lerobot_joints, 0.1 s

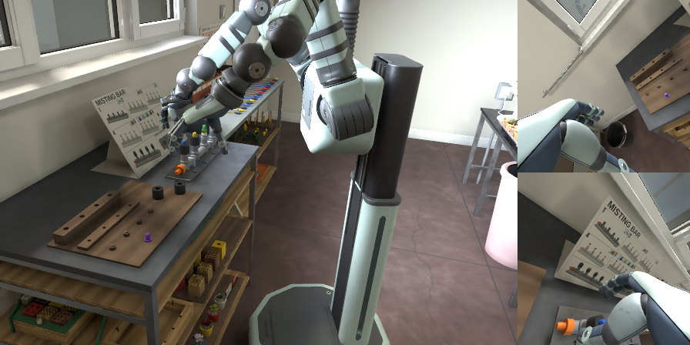R joints 139 -12 21 99 44 -21 53, 538 -163 201, -1 -1 -100, 61 -80 0, 56, tips 13 5 105, 20 74 105, 5 73 105, -9 33 56. L joints 160 -14 -62 125 -56 -16 -18, 407 354 344, 0 0 -100, -100 0 0, 81, tips 13 10 103, 18 -89 104, 3 -89 105, -11 -90 102. Torso joints 710. Base. Camera 349 1122 662, -7 -90 -43, -100 6 5
{"right_j1.pos": 138.7, "right_j2.pos": -12.3, "right_j3.pos": 20.8, "right_j4.pos": 99.4, "right_j5.pos": 44.2, "right_j6.pos": -20.6, "right_j7.pos": 53.1, "right_grip.pos": 70, "right_thumb_x.pos": 12.6, "right_thumb_y.pos": 5.0, "right_thumb_z.pos": 104.6, "right_index_x.pos": 20.0, "right_index_y.pos": 74.1, "right_index_z.pos": 105.4, "right_middle_x.pos": 5.3, "right_middle_y.pos": 73.3, "right_middle_z.pos": 105.2, "right_ring_x.pos": -8.6, "right_ring_y.pos": 33.4, "right_ring_z.pos": 55.6, "left_j1.pos": 160.2, "left_j2.pos": -14.1, "left_j3.pos": -61.6, "left_j4.pos": 125.2, "left_j5.pos": -56.3, "left_j6.pos": -15.8, "left_j7.pos": -17.7, "left_grip.pos": 100, "left_thumb_x.pos": 12.6, "left_thumb_y.pos": 10.3, "left_thumb_z.pos": 103.3, "left_index_x.pos": 17.7, "left_index_y.pos": -89.0, "left_index_z.pos": 104.3, "left_middle_x.pos": 3.4, "left_middle_y.pos": -89.5, "left_middle_z.pos": 105.3, "left_ring_x.pos": -10.6, "left_ring_y.pos": -90.1, "left_ring_z.pos": 102.1, "t1.pos": 709.8, "forward.pos": 0.0, "left.pos": 0.0, "turn_left.pos": 0.0}

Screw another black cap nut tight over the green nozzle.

{"right_j1.pos": 138.1, "right_j2.pos": -11.5, "right_j3.pos": 21.2, "right_j4.pos": 101.9, "right_j5.pos": 34.0, "right_j6.pos": -7.5, "right_j7.pos": 37.8, "right_grip.pos": 69, "right_thumb_x.pos": 12.5, "right_thumb_y.pos": 5.4, "right_thumb_z.pos": 104.3, "right_index_x.pos": 19.9, "right_index_y.pos": 73.9, "right_index_z.pos": 105.4, "right_middle_x.pos": 5.3, "right_middle_y.pos": 73.4, "right_middle_z.pos": 105.1, "right_ring_x.pos": -8.7, "right_ring_y.pos": 33.4, "right_ring_z.pos": 55.7, "left_j1.pos": 160.3, "left_j2.pos": -14.1, "left_j3.pos": -61.6, "left_j4.pos": 125.1, "left_j5.pos": -56.3, "left_j6.pos": -15.9, "left_j7.pos": -17.6, "left_grip.pos": 100, "left_thumb_x.pos": 12.6, "left_thumb_y.pos": 10.3, "left_thumb_z.pos": 103.3, "left_index_x.pos": 17.8, "left_index_y.pos": -89.0, "left_index_z.pos": 104.3, "left_middle_x.pos": 3.4, "left_middle_y.pos": -89.5, "left_middle_z.pos": 105.3, "left_ring_x.pos": -10.6, "left_ring_y.pos": -90.1, "left_ring_z.pos": 102.1, "t1.pos": 709.1, "forward.pos": 0.1, "left.pos": 0.1, "turn_left.pos": 0.0}
